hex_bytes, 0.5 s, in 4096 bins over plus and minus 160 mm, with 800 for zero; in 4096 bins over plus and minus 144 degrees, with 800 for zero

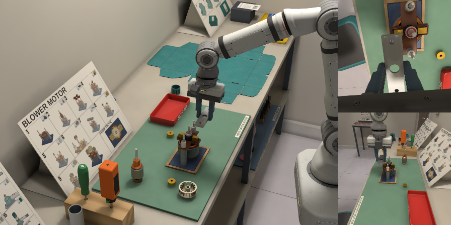R 116 902 1343, -1 100 -1, -92 0 39, 30. Camera 1067, 0 55 83, 100 0 0

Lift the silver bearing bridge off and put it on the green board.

4EA5CDCA4800800800FFF
